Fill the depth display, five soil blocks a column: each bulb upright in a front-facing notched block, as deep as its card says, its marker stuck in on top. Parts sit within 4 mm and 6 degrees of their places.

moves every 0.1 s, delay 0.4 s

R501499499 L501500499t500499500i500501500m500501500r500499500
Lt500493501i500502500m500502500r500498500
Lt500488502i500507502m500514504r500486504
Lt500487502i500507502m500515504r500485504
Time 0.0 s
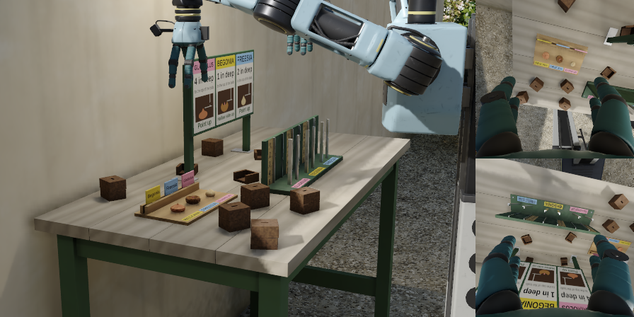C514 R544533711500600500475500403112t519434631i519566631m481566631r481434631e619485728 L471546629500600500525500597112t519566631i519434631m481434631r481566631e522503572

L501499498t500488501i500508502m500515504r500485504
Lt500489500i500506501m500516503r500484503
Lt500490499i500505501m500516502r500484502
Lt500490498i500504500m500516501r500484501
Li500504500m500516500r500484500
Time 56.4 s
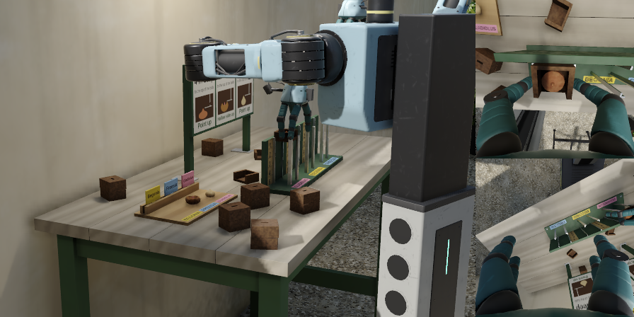C514 R585533734500600500424500435112t519434631i519566631m481566631r481434631e656485706 L538588680496600497541504591051t517531629i519464631m481426625r481575625e480535634

L502508498510500522500
L502508498512500525500e527475525
L502508498512500526500e535466528
L501508498512500525500e540465527
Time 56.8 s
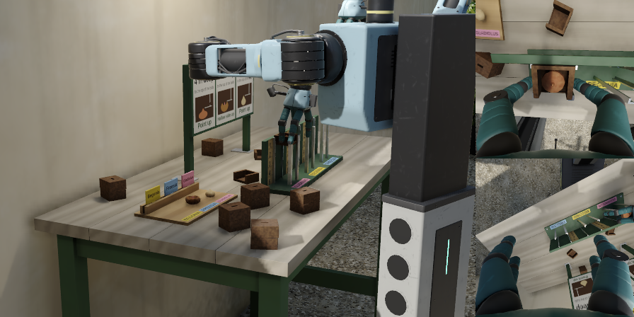C514 R585533735500600500424500435112t519434631i519566631m481566631r481434631e656485706 L538591680485599500541507591051t517531629i519464631m481426625r481575625e482535637

L501507498510500522500
L500507498
L500508498502500504500
L499514498
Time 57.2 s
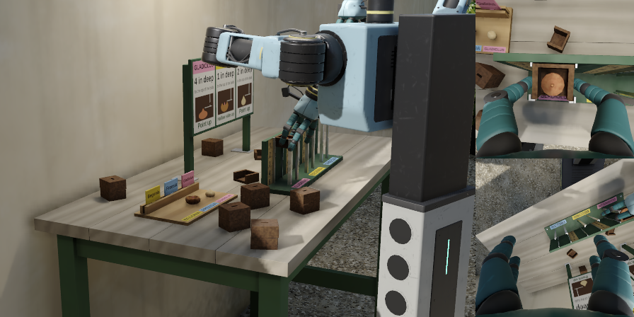C514 R585533734500600500424500435112t519434631i519566631m481566631r481434631e656485706 L538594680457589513539506592051t517531629i519464631m481426625r481575625e491528645

L500520498
L500524499
L500525499
L500525499
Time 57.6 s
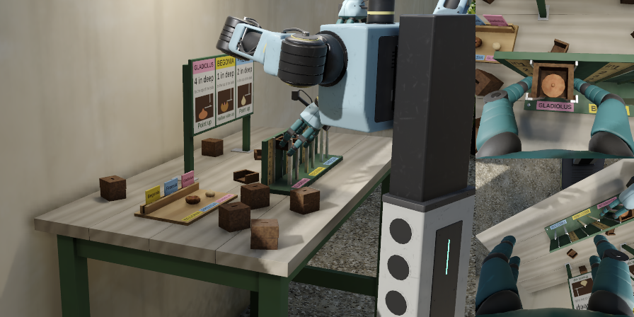C514 R585533734500600500424500435112t519434631i519566631m481566631r481434631e656485706 L538597680444581519538505592051t517531629i519464631m481426625r481575625e500523650

L500525498
L500525498
L500524499e503520501
L500523499
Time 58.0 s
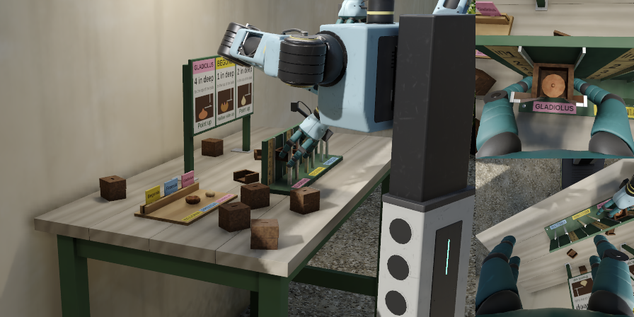C514 R585533734500600500424500435112t519434631i519566631m481566631r481434631e656485706 L538606680445581518538505592051t517531629i519464631m481426625r481575625e502528652

L500521499
L500517498
L500511498
L500510499t502503504i500506500m500496499r500503499
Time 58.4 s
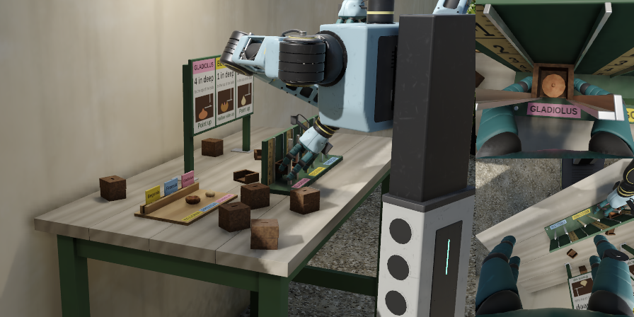C514 R585533734500600500424500435112t519434631i519566631m481566631r481434631e656485706 L538615680445581518538505592051t517531629i519464631m481426625r481575625e503534652

Lt504500504i500509500r500502500
Lt505497504i500511499m500496498r500500501
Lt505496503i500512499m500496499r500497503
L500505499t502496501i500513498
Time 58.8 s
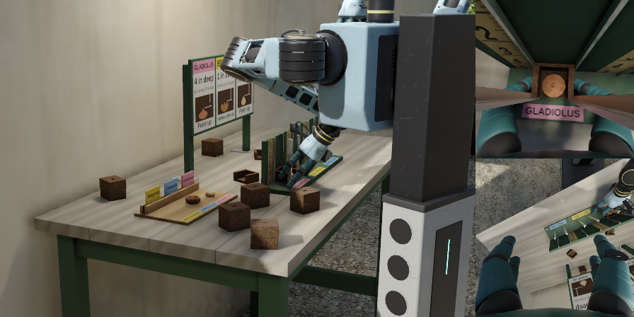C514 R585533734500600500424500435112t519434631i519566631m481566631r481434631e656485707 L538618680446582521538501593052t517533630i519465631m481426624r481577623e503536652

Lt501507500i500501500m500498500r500495504
Lt499519497i500493500m500498499r500495504
Lt498520497i500486499m500496498r500495504
Lt499516496i500485499m500495497r500496503
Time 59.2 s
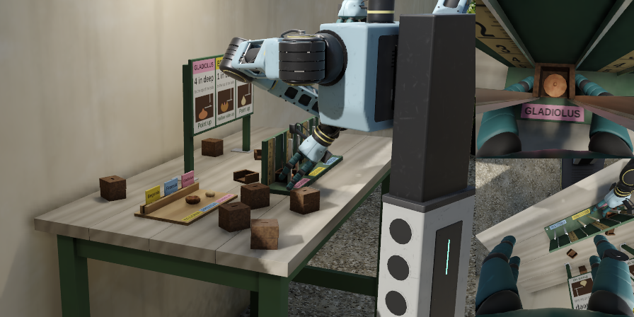C514 R585533734500600500424500435112t519434631i519566631m481566631r481434631e656485707 L538619680447582521538501593052t523534634i519466632m481421623r481582621e503536652

Lt500502499i500493500m500495497r500498502
Lt500496500i500501500m500494496r500500501
Lt500494502i500505501r500501500
Lt500496501m500496497r500504498
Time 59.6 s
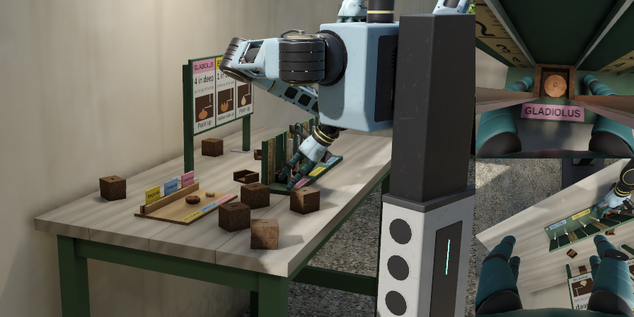C514 R585533734500600500424500435112t519434631i519566631m481566631r481434631e656485707 L538619680447582521538501593078t522552632i519458631m481417621r481582622e503536652

Li500503500m500496497r500506495
Lr500508494
Lr500508493
L500501499r500506495
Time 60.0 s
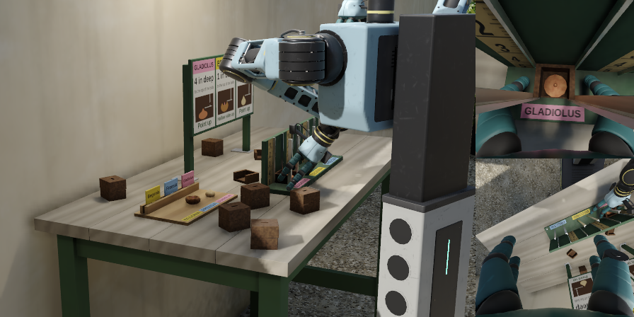C514 R585533734500600500424500435112t519434631i519566631m481566631r481434631e656485707 L538619680447582521538501592077t522549632i519457632m481411617r481586620e503537652

hold
Lr500499500
L501500498r500499501
L505499496r500498502
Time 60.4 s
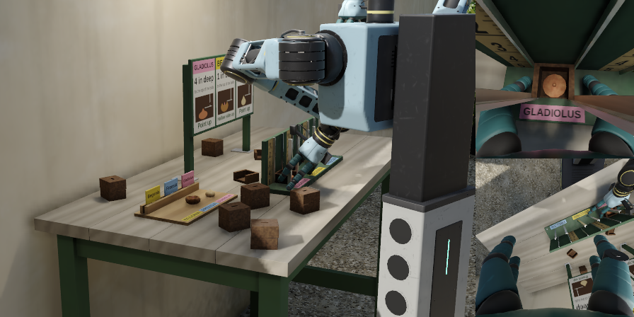C514 R585533735500600500424500435112t519434631i519566631m481566631r481434631e656485706 L538620680446582520538503592075t522549632i519458631m481408615r481595612e503537652

L510499494r500495504
L518498490r500493506
L524498489499500500500r500491508
L526498493499501499500r500490508
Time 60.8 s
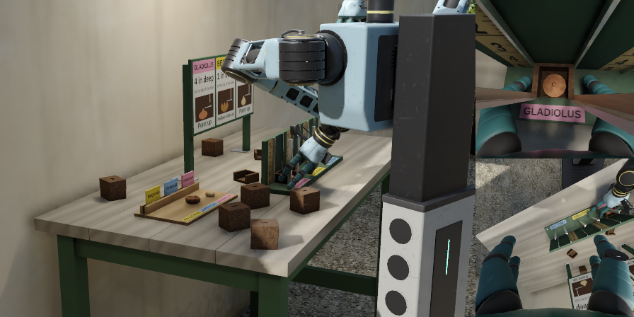C514 R585533734500600500424500435112t519434631i519566631m481566631r481434631e656485706 L538620680445582519538504592074t522549632i519458631m481408615r481596611e504537652

L525498501499502497500r500493506
L520498512499502495500r500496504
L515499519500502494500t498497500r500504497
L509500522500503494500t498496499i500499500r500506495
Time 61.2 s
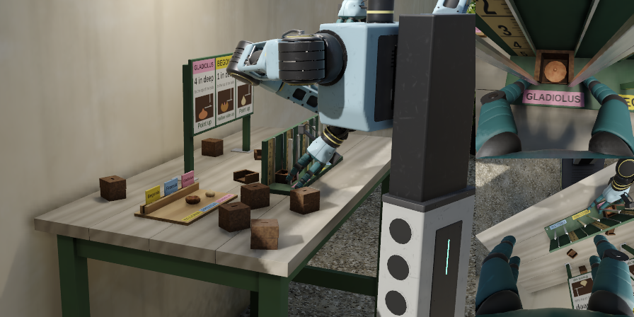C514 R585533734500600500424500435112t519434631i519566631m481566631r481434631e656485706 L544619677445582519538504592075t522549632i519458631m481408615r481591616e507538654

L504501520501503495500t498496499
L499501514501502496500t499497499
L495502507t499498500
L493501503r500501499
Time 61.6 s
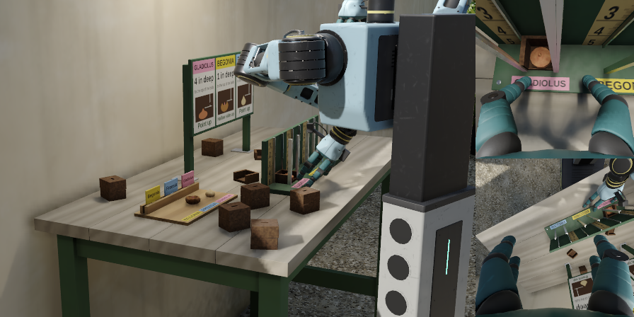C514 R585533734500600500424500435112t519434631i519566631m481566631r481434631e656485706 L551619682450585519540503591073t521547632i519458631m481408615r481588619e511540655

L493501501500500500500
L493500500
L494500500
L496500499
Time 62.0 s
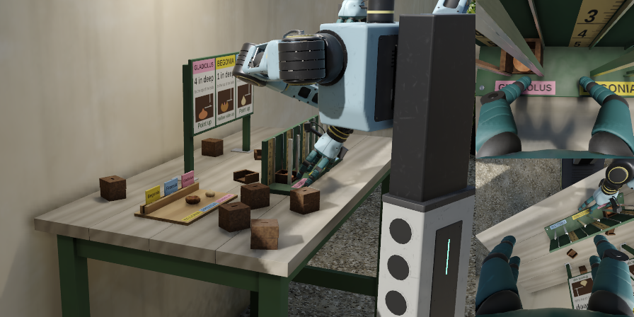C514 R585533734500600500424500435112t519434631i519566631m481566631r481434631e656485706 L551619687454587520542501591070t519543631i519457631m481408615r481592615e510539655

hold
hold
Li500499499
hold
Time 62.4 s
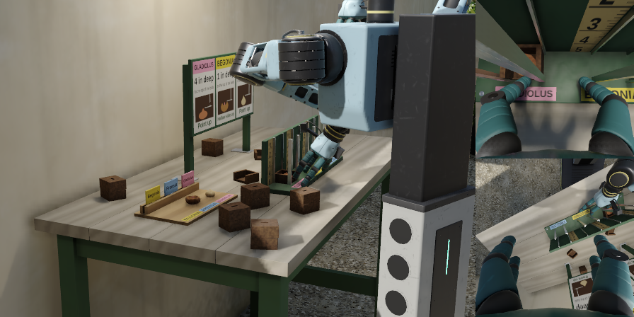C514 R585533734500600500424500435112t519434631i519566631m481566631r481434631e656485706 L549620687454587520542502591070t519543631i519457631m481408615r481592615e509539654

Lm500524514r500476514
L505498497m500538516r500462516
L510496496501500500500i500500501
L514490494501500500500m500526508r500472509
L515481493m500519503r500480504
L512462490501499499500i500501500m500514501r500485501
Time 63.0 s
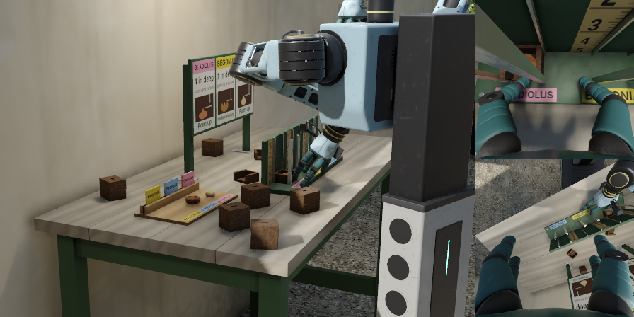C514 R585533734500600500424500435112t519434631i519566631m481566631r481434631e656485706 L549620687454587520542501591070t519543631i519457631m481416621r481586620e509539654

L505447486501497499500m500512500r500488500
Re500501500 L493434481500494499500t500494500i500509500m500506501r500494501e481467493
L482427477499492499500t499500500i500500499m500503500r500497500e477447487
L474424475499491500500t500501500i500499500m500502500r500498500e477428479
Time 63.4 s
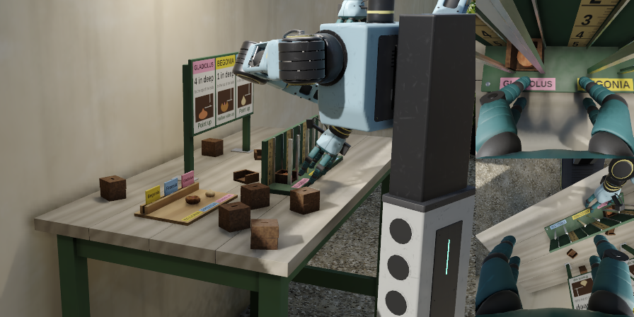C514 R585533735500600500424500435112t519434631i519566631m481566631r481434631e656485706 L554613685455587521542500591070t519543631i519457631m481450631r481551631e511537655

L472422474499491500500e480420470
L471422473499490500500e481424461
L468424472498489500500i500499500e479434452
L458432473498487500500e475444442
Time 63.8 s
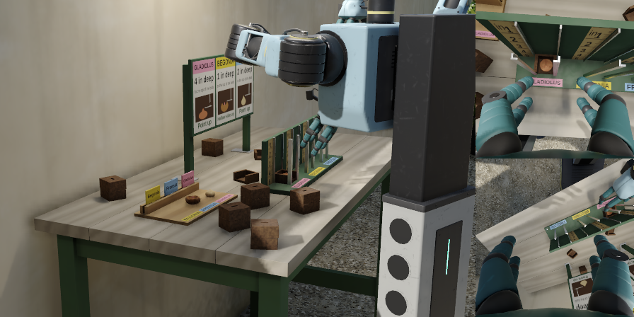C514 R585533734500600500424500435112t519434631i519566631m481566631r481434631e656485706 L551592679455588519537499593065t518541631i519460631m481456632r481544632e505527653

L447443474498484499500e469461437
L433460476498482499500e465477434
L424475478498480500500e466489435
L418488480498479501500e468502439
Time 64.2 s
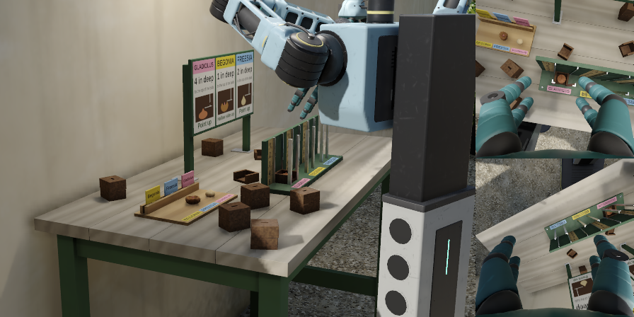C514 R585533734500600500424500435112t519434631i519566631m481566631r481434631e656485706 L540566671454588513526499597069t519543631i519458631m481457631r481543631e497501641

L416495481498479501500e471511445
L416499481498479502500e478511449
L415500481498479503500e484510455
L415500482499479504500e488512462
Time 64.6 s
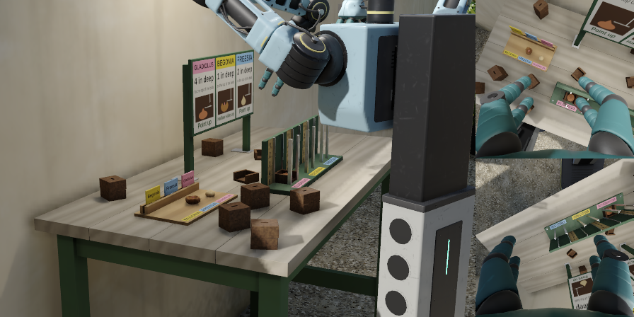C514 R585533734500600500424500435112t519434631i519566631m481566631r481434631e656485706 L517553663454589502505500600069t519543631i519457631m481457631r481543631e485490618

L415502483499479504500e488516470
L417512486499480505500e489519481
L419523489498481505500e490519493
L426539495499484505500e488525503
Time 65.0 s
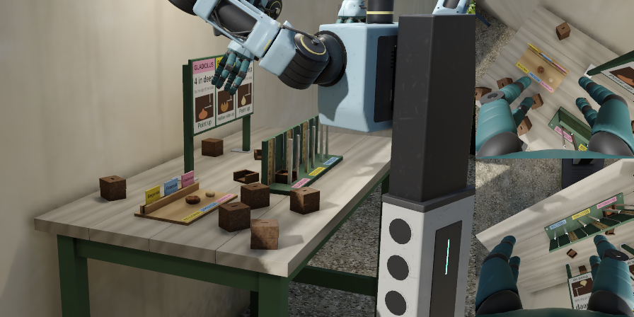C514 R585533734500600500424500435112t519434631i519566631m481566631r481434631e656485706 L488552657454588489480503598069t519543631i519457631m481457631r481543631e476494599

L434551500499486505500
L443563504499489505500
L449569507500491505500
L453571509500492505500e492538529
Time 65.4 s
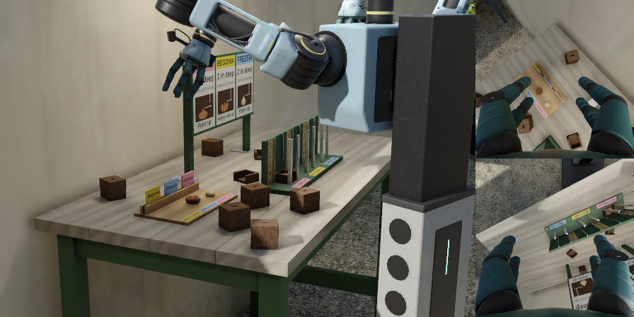C514 R585533734500600500424500435112t519434631i519566631m481566631r481434631e656485706 L459557653456586476458503591070t519543631i519457631m481457631r481543631e472500591

L455571509500493504500e494543531
L459566508500493504500e498542531
L465557506501494503500e502534529
L474542504501496503500
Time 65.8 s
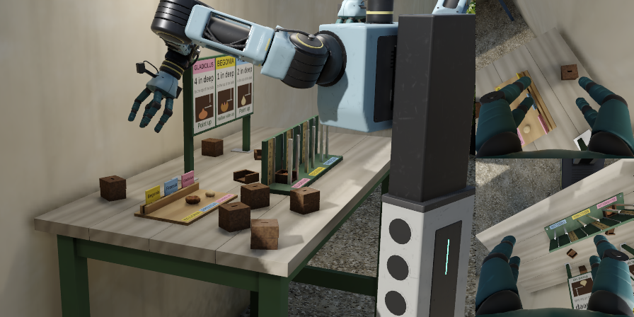C514 R585533734500600500424500435112t519434631i519566631m481566631r481434631e656485706 L439578655456584468445503584070t519543631i519457631m481457631r481543631e468510597

L483528503
L491519501
L497515500501500501500
L499512499501500501500
